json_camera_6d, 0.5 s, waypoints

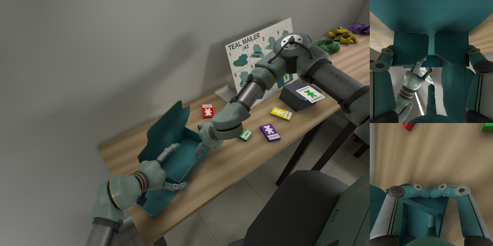R 73 72 823, -21 28 94, 42 89 -17, 6, tips 0 -9 130, 5 1 130, -16 9 130. L -50 140 705, 48 -13 87, -86 11 49, 135, tips 0 78 147, 68 -40 147, -60 -34 150. Base. Camera 675, -4 -67 -74
{"right": {"position": [0.073, 0.072, 0.823], "rotation": [0.880, -0.360, 0.309, 0.424, 0.889, -0.173], "gripper": 0.006, "thumb": [0.000, -0.009, 0.130], "index": [0.005, 0.001, 0.130], "middle": [-0.016, 0.009, 0.130]}, "left": {"position": [-0.050, 0.140, 0.705], "rotation": [0.163, 0.985, 0.058, -0.863, 0.114, 0.492], "gripper": 0.135, "thumb": [0.000, 0.078, 0.147], "index": [0.068, -0.040, 0.147], "middle": [-0.060, -0.034, 0.150]}, "base": [0.000, 0.000, 0.000]}

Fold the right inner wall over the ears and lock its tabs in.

{"right": {"position": [0.066, 0.071, 0.821], "rotation": [0.894, -0.282, 0.348, 0.408, 0.834, -0.372], "gripper": 0.038, "thumb": [0.000, -0.029, 0.134], "index": [0.022, 0.013, 0.133], "middle": [-0.023, 0.014, 0.133]}, "left": {"position": [-0.050, 0.139, 0.706], "rotation": [0.165, 0.985, 0.055, -0.861, 0.116, 0.495], "gripper": 0.137, "thumb": [0.000, 0.076, 0.148], "index": [0.067, -0.038, 0.148], "middle": [-0.066, -0.038, 0.148]}, "base": [0.000, 0.000, 0.000]}
